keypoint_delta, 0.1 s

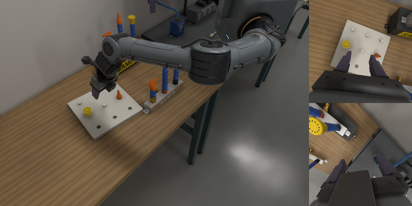R -20 547 1165, 0 100 0, -11 0 99, 94. L -220 664 666, -32 91 28, 66 -1 76, 54. Base. Camera 804, -1 74 67, 100 1 0

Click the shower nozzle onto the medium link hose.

R500500500 L471532498443488494481487470 B500500500
